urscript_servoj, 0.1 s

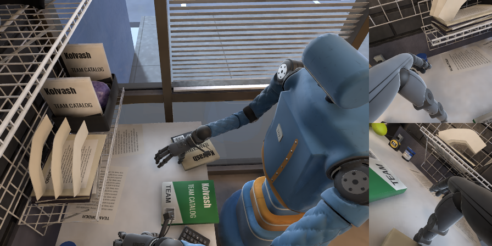R joints 19 15 -29 97 4 -38 14, 584 -102 798, 45 13 -88, 82 34 47, 96, tips 17 -13 121, 29 106 123, 6 107 125, -18 107 121. L joints 49 24 -12 77 44 -72 17, 680 270 938, 6 -42 -91, -100 -3 -5, 96, tips 17 13 122, 29 -106 123, 6 -107 125, -18 -107 121. Torso joints 349. Camera 534 515 1758, -3 -67 -74, -100 4 0
servoj([0.3259, 0.2618, -0.5032, 1.7009, 0.0688, -0.6574, 0.2496]) # right
rq_move(0) # right
set_thumb([0.017, -0.013, 0.121]) # right
set_index([0.029, 0.106, 0.123]) # right
set_middle([0.006, 0.107, 0.125]) # right
set_ring([-0.018, 0.107, 0.121]) # right
servoj([0.8563, 0.4217, -0.2153, 1.3372, 0.7676, -1.2589, 0.2924]) # left
rq_move(0) # left
set_thumb([0.017, 0.013, 0.122]) # left
set_index([0.029, -0.106, 0.123]) # left
set_middle([0.006, -0.107, 0.125]) # left
set_ring([-0.018, -0.107, 0.121]) # left
set_torso([0.349])

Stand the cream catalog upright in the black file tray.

servoj([0.2717, 0.2877, -0.5176, 1.7711, 0.0601, -0.6434, 0.2381]) # right
set_thumb([0.017, -0.012, 0.121]) # right
set_index([0.029, 0.106, 0.124]) # right
